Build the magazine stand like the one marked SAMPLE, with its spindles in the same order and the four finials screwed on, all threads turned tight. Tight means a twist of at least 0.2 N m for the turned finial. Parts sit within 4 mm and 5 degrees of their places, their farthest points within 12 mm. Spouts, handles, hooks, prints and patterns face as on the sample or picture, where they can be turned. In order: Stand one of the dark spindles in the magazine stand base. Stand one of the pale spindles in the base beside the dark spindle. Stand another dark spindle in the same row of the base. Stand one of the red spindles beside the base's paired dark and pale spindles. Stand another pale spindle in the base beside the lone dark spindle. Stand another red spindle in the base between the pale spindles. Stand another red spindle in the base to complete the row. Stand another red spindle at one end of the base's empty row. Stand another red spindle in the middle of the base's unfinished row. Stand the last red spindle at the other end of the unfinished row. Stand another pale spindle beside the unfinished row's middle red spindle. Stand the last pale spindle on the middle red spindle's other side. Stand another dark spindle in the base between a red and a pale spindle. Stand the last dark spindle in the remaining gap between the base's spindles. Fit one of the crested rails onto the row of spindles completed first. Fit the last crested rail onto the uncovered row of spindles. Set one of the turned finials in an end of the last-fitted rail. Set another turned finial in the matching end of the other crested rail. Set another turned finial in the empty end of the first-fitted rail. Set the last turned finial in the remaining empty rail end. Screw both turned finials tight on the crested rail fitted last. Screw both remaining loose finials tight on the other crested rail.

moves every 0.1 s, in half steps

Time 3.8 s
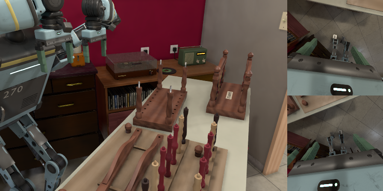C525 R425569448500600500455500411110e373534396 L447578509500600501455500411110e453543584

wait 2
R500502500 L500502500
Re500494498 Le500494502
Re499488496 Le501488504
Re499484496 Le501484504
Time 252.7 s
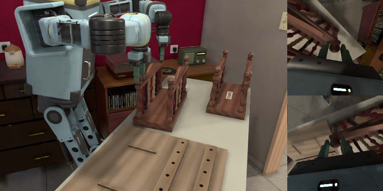C525 R495595487500600500536500593037e476534413 L525595573500600501479499598037e489528640

R500500500500386500500 L500498500500388500500
R500500500500386500500 L500502500500388500500e500492500
R500500500500386500500 L500500500500386500500
R500500500500386500500e500498500 L500498500498386500500
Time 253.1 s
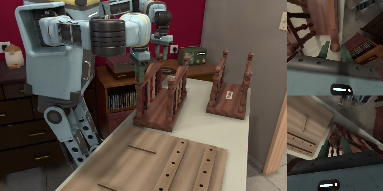C525 R495595487500600500464500593037e476535413 L525595573500600501419500559037e489527640

R500500500500386500500 L500498500498386500500
R500498500500388500500 L500500500500386500500e499488496
R500500500500388500500 L500502500500386500500
R500500498500386500500 L500500500500386500500
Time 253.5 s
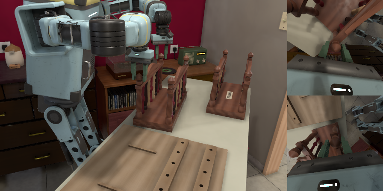C525 R495595487500600500404500526037e476535413 L525595573501600501405501469037e489525640

R500500498500386500500e500498500 L498500500498386500500e500490498
R500500500500386500500 L500500500498388500500
R500498502500386500500 L500498500500388500500
R500500500500386500500 L500500500500386502500e501488496
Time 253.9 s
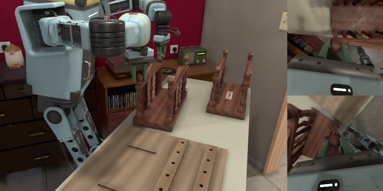C525 R495595487500600500416500446037e476535413 L524595573500600501459501409037e489524639

R500500500500386500500e500498500 L500500500500386500500
R500500500500388500500 L500500500500386500500
R500498500500388500500 L500498500500386500500
R500500500500386500500e500500500 L500500500498386500500e499490496
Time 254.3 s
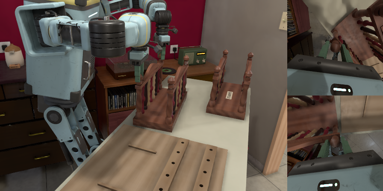C525 R495594487500600500484500401037e476536413 L524594573500600501541501409037e489521639

R500500500500386500500 L500500500498388500500
R500498500500386500500 L500498500500388500500
R500500500500386500500 L500500500500386500500e499486494
R500500500500386500500 L500500498500386500500
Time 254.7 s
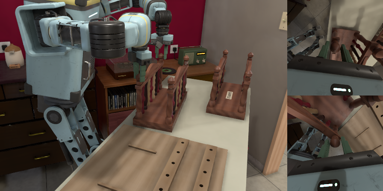C525 R495594487500600501554501416037e476536413 L524594573500600501591501459037e489519638

R500500500498394500463e500496502 L500500500500394500463
R500500500498434500500 L500500500500432500500
R500500500500476500500
R500500500 L500498500500496500500
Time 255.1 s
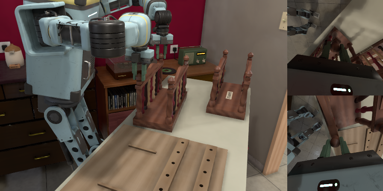C525 R495594487500600500593500462028e476536413 L524594573500600501598500519028e489517637

R500500500500500500500
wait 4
L500496500
hold
hold
R500500500500546500500
R500500500500594500500
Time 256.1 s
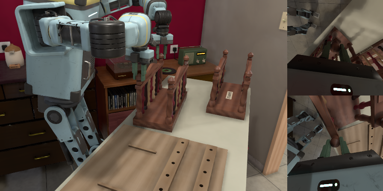C525 R495594487500600500582500443028e476536413 L524594573500600501598500519028e489517637

R500500500500612500500e502496500
R500502500500612500500
R500502500500614500500
R500502500500614500500e500498500
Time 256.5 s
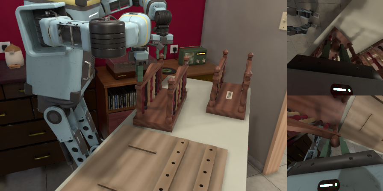C525 R495594487500600500513500401028e476536413 L524594573500600501598500519028e489517637

R500502500500614500500
R500502500500614500500
R500502500500614500500e500498502
R500502500500614500500
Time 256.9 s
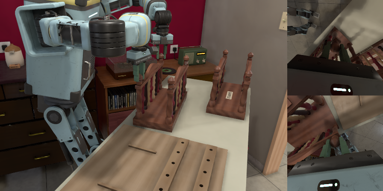C525 R495594487500600500443500418028e476535413 L524594573500600501598500519028e489517637

R500502500500614500500
R500502500500614500500e500498502
R500504500500614500500
R500504500500612500500
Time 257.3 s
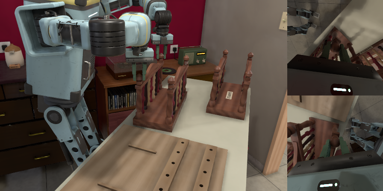C525 R495594487500600500400500498028e476535413 L524594573500600501598500519028e489517637

R500504500500614500500e500498502
R500504500500614500500
R500504500500614500500
R500504500500614500500
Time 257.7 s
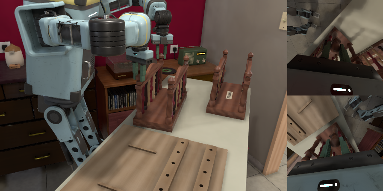C525 R495594487500600500432500573028e476535413 L524594573500600501598500519028e489517637

R500504500500614500500e502496500
R500504500500614500500
R500504500500614500500
R500506500500614500500
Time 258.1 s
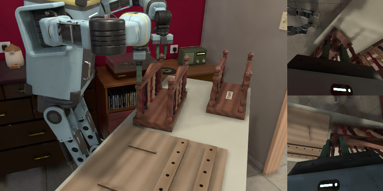C525 R495594487500600500498500600028e476534413 L524594573500600501598500519028e489517637

R500506500500614500500e498498500
R500506500500614500500
R500506500500612500500
R500506500500612500500e500500500
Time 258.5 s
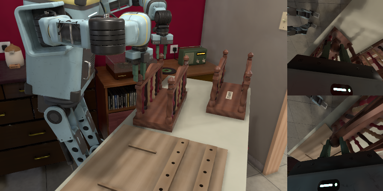C525 R495594487500600500579500561028e476534413 L524594573500600501598500519028e489517637

R500506500500614500500
R500506500500606500500
R500506500500568500500
hold
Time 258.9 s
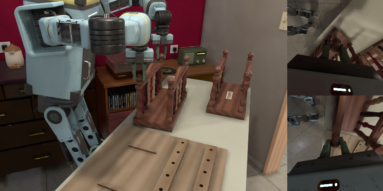C525 R495594487500600500600500504028e476534413 L524594573500600501598500519028e489517637

R500506500500504500500
hold
L500496500500508500500
L502496500500546500500
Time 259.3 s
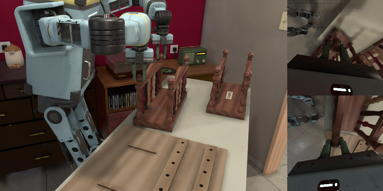C525 R495594487500600500600500503028e476534413 L524595573500600501599500513028e489517637

L502496500500588500500e501506504
L500496500500610500500
L500496500500614500500
L500496500500614500500e499508506
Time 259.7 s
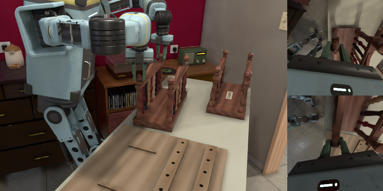C525 R495594487500600500600500503028e476534413 L525595572500600501579501439028e489520638

L500498500500614500500
L500498500500614500500
L500498502500612500500e499506504
L500498502500612500500
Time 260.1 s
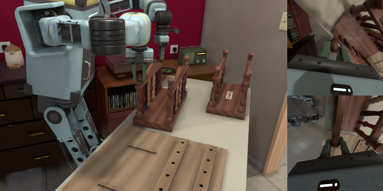C525 R495594487500600500600500503028e476534413 L525595572500600501508501400028e489522639

L500498502500614500500
L498498502500614500500e499508504
L498498502500614500500
L499498504500614500500
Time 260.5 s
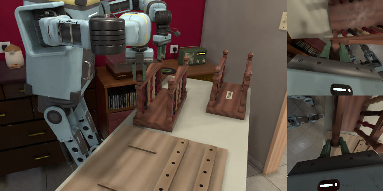C525 R495594487500600500600500503028e476534413 L525595572500600501431501428028e489524639

L501498504500614500500e499506504
L501498504500614500500
L501500504500612500500
L501500504502612500500e499504504
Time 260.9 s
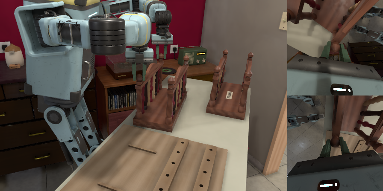C525 R495594487500600500600500503028e476534413 L524595572500600501400500492028e489526640

L501500504502614500500
L501500504500614500500
L503500505500614498500e499504504
Re500496500 L503500505502614498500
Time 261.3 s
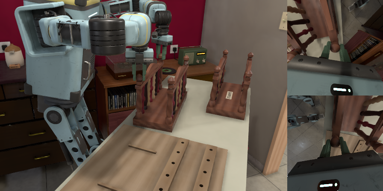C525 R495594487500600500600500503028e476534413 L524595572500600501436499576028e490528640

L503500504502612498500
L503500504500612498500
L503500504500614500500e498506502
L503500504500614498500
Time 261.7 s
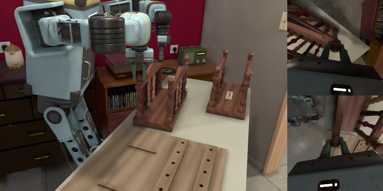C525 R495594487500600500600500503028e476533413 L524595572500600501503499600028e490529640

L503500504500614498500
L503502504500614500500e500502502
L502502502502606500500
L502502502502566500500
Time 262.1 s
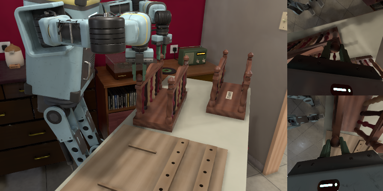C525 R495594487500600500600500503028e476533413 L524595572500600501575500566028e490530641

L502502502500524500500
hold
hold
R500506500500498500510 L502502502500500500510
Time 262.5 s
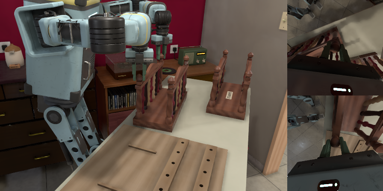C525 R495594487500600500600500503028e476533413 L524595572500600501582500557029e490530641

L502502502500500500509
hold
L500500500
R500500500500492500500 L500500500500492500500
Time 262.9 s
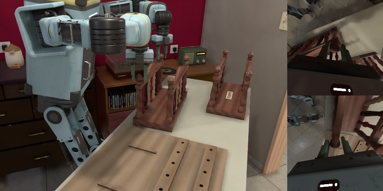C525 R495595487500600500600500504038e476534413 L525595573500600501582500558037e490530641

R500500500500454500500 L500500500500452500500
R500500500500412500500 L500500500500412500500e500492498
R500498500500390500500 L500500500500392500500
R500498500500386500500 L500500498500386500500
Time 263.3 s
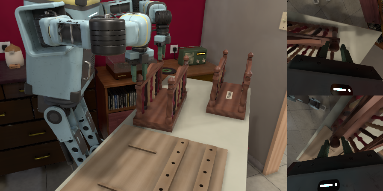C525 R495595487500600500578500563038e476534413 L525595573500600501531499595037e489529641

R500500500500386500500e500498500 L498500498500386500500e500492498
R500500500500386500500 L500500500500386500500
R500500500500386500500 L500498500500386500500
R500500500500386500500 L500500500500386500500e500492498
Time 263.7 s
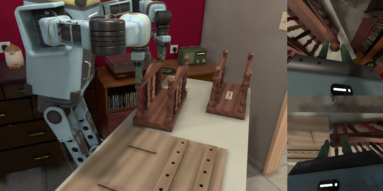C525 R495595487500600500505500600038e476535413 L524595573500600501450499587037e489529640

R500498500500388500500 L500500500500386500500
R500498500500388500500e500496500 L500500500500386500500e500490498
R500502500500386500500 L500502500500388500500
R500500500500386500500 L500498500500388500500e500490498
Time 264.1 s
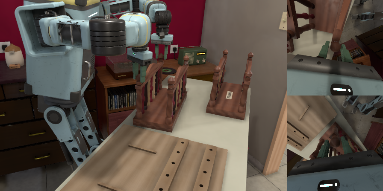C525 R495595487500600500437500578038e476535413 L525595573500600501405500531037e489527640

R500500500500386500500 L500498500498386500500
R500500500500386500500e500498500 L500498500498386500500e498490498
R500500500500386500500 L500500500500386500500
R500498500500386500500 L500500500500386500500
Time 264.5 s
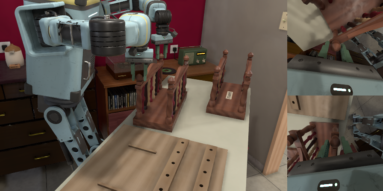C525 R495595487500600500400500495038e476535413 L525594573500600501419501441037e489525640

R500500498500388502500 L500502500500386500500e500490498
R500500500500388500500 L500500500500386500500
R500498500500386500500e500496500 L500498500500388500500
R500498500500386500500 L498498500498388500500
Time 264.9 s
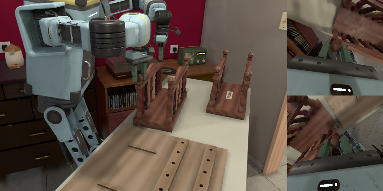C525 R495594487500600500437500422038e476535413 L525594573500600501489501401037e489523639

R502498500500386500500 L500498500498386500500e497486496
R500500500500386500500 L500500500500386500500
R500500500500386500500 L502500500500386500500
R500502500500386500500e502500500 L500502500500386500500e499488496
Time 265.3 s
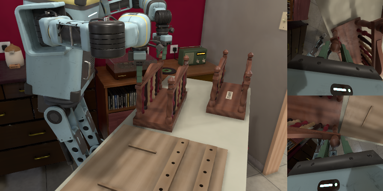C525 R495594487500600500516500401038e476536413 L525594573500600501567501426037e489521639

R500500500500386500500 L500500500500386500500
R500498500500386500500 L498498500500386500500
R500498500500388500500e500498502 L500498500498388500500e497486496
R500500500500396500462 L500498500500394500463
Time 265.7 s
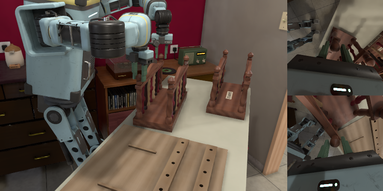C525 R495594487500600500583500445038e476536413 L525594573500600501600500499037e489518638

R500500500500432500500 L500500500500432500500
hold
hold
R500500500500500500500 L502500500500500500500
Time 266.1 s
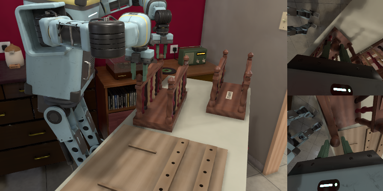C525 R495594487500600500593500462036e476536413 L524594573500600501598500519028e488517637

hold
hold
hold
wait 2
R500500500500546500500
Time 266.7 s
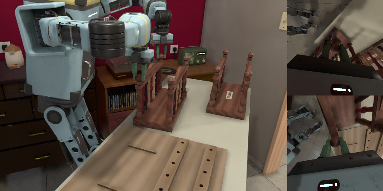C525 R495594487500600501591500460028e476536413 L524594573500600501598500519028e489517637

R500500500500594500500
R500502500500612500500e500494502
R500502500500614500500
R500502500500614500500
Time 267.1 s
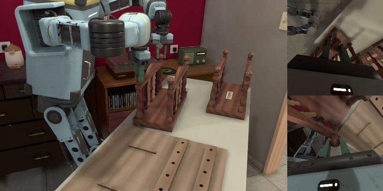C525 R495594487500600500533500405028e476535413 L524594573500600501598500519028e489517637

R500502500500614500500
R500502500500612500500e502496502
R500502500500612500500
R500502500500614500500
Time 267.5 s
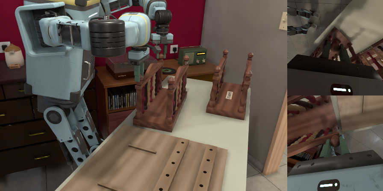C525 R495594487500600500462500408028e476535413 L524594573500600501598500519028e489517637

R500502500500614500500e500498502
R500502500500614500500
R500504500500614500500
R500504500500614500500e500498500
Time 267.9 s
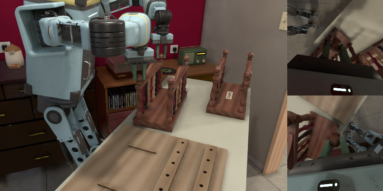C525 R495594487500600500406500467028e476535413 L524594573500600501598500519028e489517637

R500504500500614500500
R500504500500614500500
R500504500500614500500e500500500
R500504500500614500500
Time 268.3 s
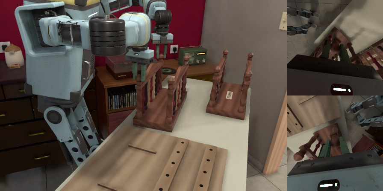C525 R495594487500600500412500548028e476535413 L524594573500600501598500519028e489517637

R500504500500614500500
R500504500500614500500e500498500
R500504500500614500500
R500504500500614500500
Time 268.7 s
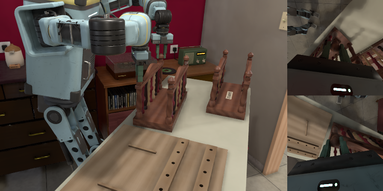C525 R495594487500600500488500599028e476534413 L524594573500600501598500519028e489517637

R500506500500614500500e500500500
R500506500500612500500
R500506500500612500500
R500506500500614500500e500500500
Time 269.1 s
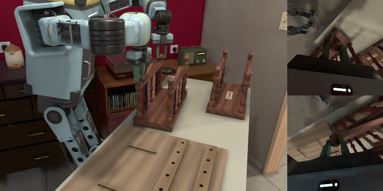C525 R495594487500600500564500577028e476534413 L524594573500600501598500519028e489517637

R500506500500616500500
R502506500500618500500
R502504500500610500500e500498500
R502504500500570500500
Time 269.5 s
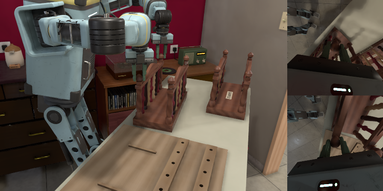C525 R495595487500600500600500509029e476534413 L524594573500600501598500519028e489517637

R500502500500528500500
hold
hold
L502502500500546498500
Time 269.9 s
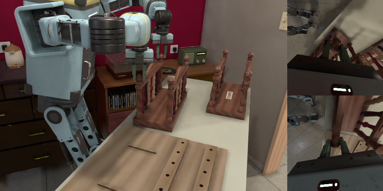C525 R495595487500600500600500504028e476534413 L524594573500600501599500516028e489517637

L502502500500594498500e501510504
L502502500500612500500
L500502500500614500500
L500502500500614500500e501510506
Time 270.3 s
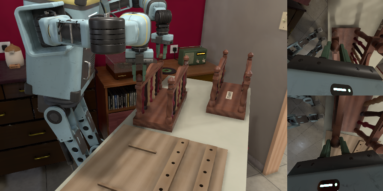C525 R495595487500600500600500504028e476534413 L525594573500600501585501448028e489520638

L500502500500614500500
L500502500500614500500
L498502500500614500500e499510504
L498502502500614500500
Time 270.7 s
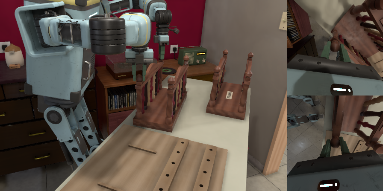C525 R495595487500600500600500504028e476534413 L525594572500600501507501400028e489522639

L498502502500614500500
L498504502500612500500e501510504
L498504502500614500500
L499504504500614500500
